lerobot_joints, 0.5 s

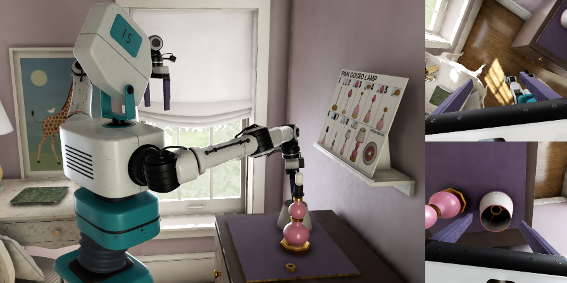R joints 99 16 -115 39 -74 80 74, 658 -251 976, 8 -11 -99, 80 60 0, 128. L joints -27 142 50 73 132 -108 25, 438 314 1296, 0 0 -100, 0 -100 0, 128. Torso joints 402. Base. Camera -514 -1009 1544, 67 70 -25, 72 -70 0
{"right_j1.pos": 98.7, "right_j2.pos": 15.9, "right_j3.pos": -115.2, "right_j4.pos": 39.4, "right_j5.pos": -74.4, "right_j6.pos": 80.4, "right_j7.pos": 74.2, "right_grip.pos": 100, "left_j1.pos": -27.2, "left_j2.pos": 142.3, "left_j3.pos": 49.6, "left_j4.pos": 73.3, "left_j5.pos": 132.4, "left_j6.pos": -108.4, "left_j7.pos": 25.0, "left_grip.pos": 100, "t1.pos": 402.0, "forward.pos": 0.0, "left.pos": 0.0, "turn_left.pos": 0.0}

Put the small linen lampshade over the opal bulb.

{"right_j1.pos": 94.1, "right_j2.pos": 16.0, "right_j3.pos": -115.8, "right_j4.pos": 39.2, "right_j5.pos": -75.7, "right_j6.pos": 75.9, "right_j7.pos": 74.7, "right_grip.pos": 100, "left_j1.pos": -27.1, "left_j2.pos": 142.2, "left_j3.pos": 49.6, "left_j4.pos": 73.4, "left_j5.pos": 132.4, "left_j6.pos": -108.4, "left_j7.pos": 25.1, "left_grip.pos": 100, "t1.pos": 402.0, "forward.pos": 0.0, "left.pos": 0.1, "turn_left.pos": 0.0}
